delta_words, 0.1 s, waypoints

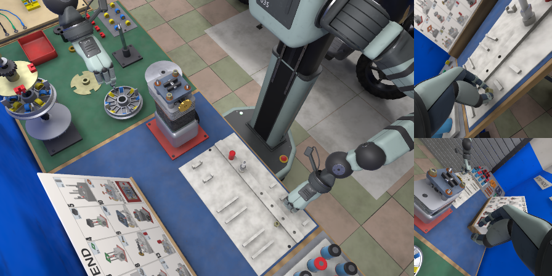R -225 585 488, 0 100 1, 60 1 -80, 11, tips 13 23 104, 13 56 106, 5 37 63, -8 34 56. L 286 862 258, 0 100 1, 79 0 61, 2, tips 13 -29 104, 14 -50 105, 5 -37 59, -9 -34 52. Base. Camera 880, 3 88 48, 100 -4 0

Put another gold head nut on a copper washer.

R right 0 tipaway 0 open 1t500500500i500501500m500500500r500500500 L up 6 tipaway 0 close 1t501489496i501510496m500500497r500500498 B500500501
